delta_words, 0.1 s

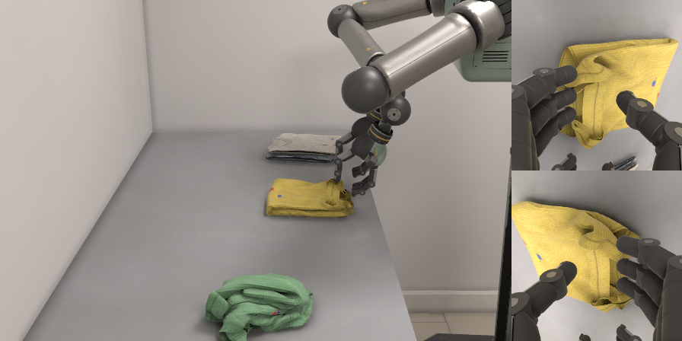R 241 670 1915, -50 87 -2, 86 49 -11, 38, tips 0 -29 145, 23 27 147, 0 27 147, -23 27 147. L 223 669 1777, -48 86 15, -86 -50 11, 38, tips 0 28 145, 23 -27 147, 0 -27 146, -23 -27 146. Base. Camera 763, -1 33 94, 100 3 0

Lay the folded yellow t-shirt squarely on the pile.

R left 15 up 16 away 2 tipright 3 open 2t500499500i500500500m500500500r500501499 L left 15 up 16 away 2 tipnear 1 tipright 4 open 3t500502500i500498500m500500500r500500500 B500500500
